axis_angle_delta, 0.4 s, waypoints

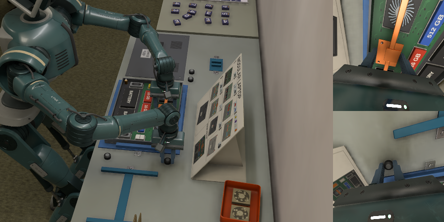R 537 -245 10, 1 -1 -100, -100 -1 -1, 24. L 496 6 31, 2 -1 -100, -100 -2 -2, 61. Base. Camera 658 -1420 1220, -8 76 -64, 99 12 2

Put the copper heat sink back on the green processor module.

right position: 0.0 0.0 0.0; rotation: 0.19 0.85 -0.49 0.1; gripper: 2.1
left position: -0.2 0.0 -1.7; rotation: -0.60 0.71 -0.37 0.2; gripper: 5.1
base: 0.0 0.0 0.0
